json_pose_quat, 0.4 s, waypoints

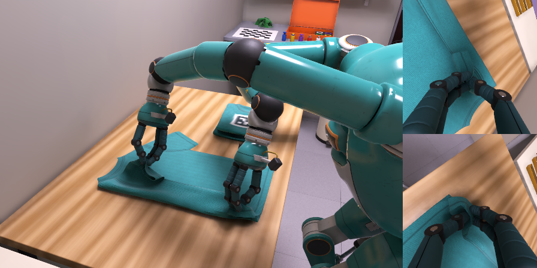R 393 206 39, 19 46 -87, 69 56 45, 0, tips 0 -8 145, 12 7 147, -12 7 146. L 644 105 67, 11 50 -86, 69 58 43, 0, tips 0 6 146, 12 -5 148, -12 -6 147. Base. Camera 403 811 572, 12 -86 -50, -99 -15 2
{"right": {"position": [0.393, 0.206, 0.039], "rotation": [0.008, -0.390, -0.883, -0.259], "gripper": 0.000, "thumb": [0.000, -0.008, 0.145], "index": [0.012, 0.007, 0.147], "middle": [-0.012, 0.007, 0.146]}, "left": {"position": [0.644, 0.105, 0.067], "rotation": [0.051, -0.375, -0.888, -0.261], "gripper": 0.000, "thumb": [0.000, 0.006, 0.146], "index": [0.012, -0.005, 0.148], "middle": [-0.012, -0.006, 0.147]}, "base": [0.000, 0.000, 0.000]}

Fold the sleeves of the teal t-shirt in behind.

{"right": {"position": [0.392, 0.200, 0.037], "rotation": [0.037, -0.468, -0.838, -0.279], "thumb": [0.000, 0.006, 0.138], "index": [0.012, -0.004, 0.142], "middle": [-0.012, -0.005, 0.141]}, "left": {"position": [0.640, 0.082, 0.048], "rotation": [0.058, -0.372, -0.882, -0.283], "thumb": [0.000, -0.025, 0.126], "index": [0.012, 0.019, 0.134], "middle": [-0.012, 0.019, 0.134]}}
